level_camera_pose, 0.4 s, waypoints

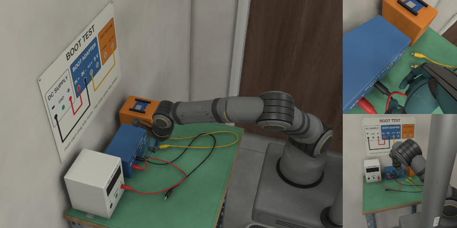R -85 1003 901, -37 85 -38, 20 47 86, 14, tips 16 20 90, 15 57 91, 5 36 62. Base. Camera 1061, -1 67 74, 100 1 0
R479751475463585462520547586014t500500500i500500500m500500500 B500500500

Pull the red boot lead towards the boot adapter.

R486751466483592465474530592013t499502500i500499500
